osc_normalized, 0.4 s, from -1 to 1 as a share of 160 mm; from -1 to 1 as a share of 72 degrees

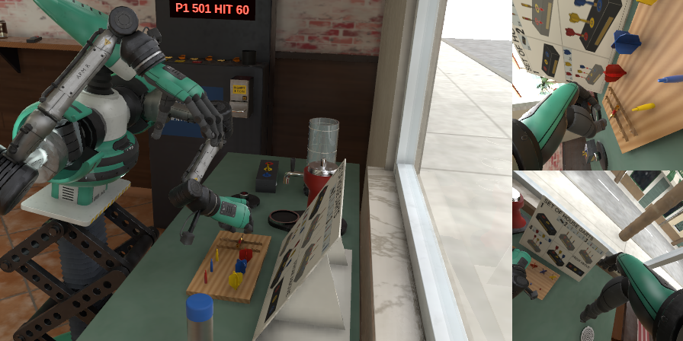R 403 -328 406, 0 0 -100, 100 0 0, 96, tips 15 -12 123, 21 106 124, 4 106 125, -13 107 122, -28 104 102. L 454 -50 64, 1 69 -72, -100 2 0, 10, tips 15 -29 124, 15 -64 125, 7 -43 74, -10 -40 66, -21 -39 60. Base. Camera 662 -1153 669, -14 92 -36, 99 16 2

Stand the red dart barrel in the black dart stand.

[0.000, 0.000, 0.000, 0.000, 0.000, 0.000, -1.00, 0.000, 0.000, 0.000, 0.000, 0.000, 0.000, 0.000, 0.000, 0.000, 0.000, 0.000, 0.000, 0.000, 0.000, 0.000, -0.003, -0.032, -0.038, 0.009, 0.006, -0.005, 0.80, 0.000, 0.000, 0.000, 0.000, 0.000, 0.000, 0.000, 0.000, 0.000, 0.000, 0.000, 0.000, 0.000, 0.000, 0.000, 0.000, 0.000, 0.000]
